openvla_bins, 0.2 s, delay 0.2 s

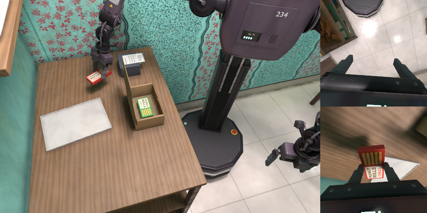R -302 -165 1087, -29 77 57, 72 56 -40, 54. L 453 215 795, -3 61 79, 98 17 -10, 110. Base. Camera 1684, 3 -61 -79

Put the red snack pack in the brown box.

159 109 140 129 110 106 112 128 128 128 128 128 128 255 128 128 128
